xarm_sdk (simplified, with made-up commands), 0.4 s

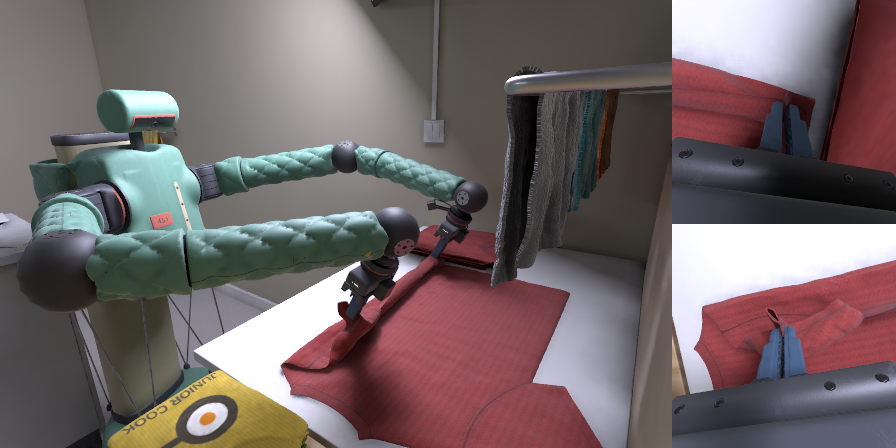R 838 -204 893, -43 13 -89, 28 96 0, 4. L 937 256 857, -44 13 -89, 28 96 0, 6. Base. Camera 1086 -845 1285, -38 88 -29, 92 39 -4
right.set_servo_cartesian([838.3, -204.2, 892.7, 179.8, -27.0, 163.6])
right.set_gripper_position(29)
left.set_servo_cartesian([936.9, 256.0, 857.2, 180.0, -27.0, 163.6])
left.set_gripper_position(47)
base.move(0.0, 0.0, 0.0)

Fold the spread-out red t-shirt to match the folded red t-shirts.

right.set_servo_cartesian([878.1, -216.7, 852.2, 180.1, -29.2, 163.5])
right.set_gripper_position(0)
left.set_servo_cartesian([950.3, 251.8, 840.9, 179.9, -29.3, 163.5])
left.set_gripper_position(56)
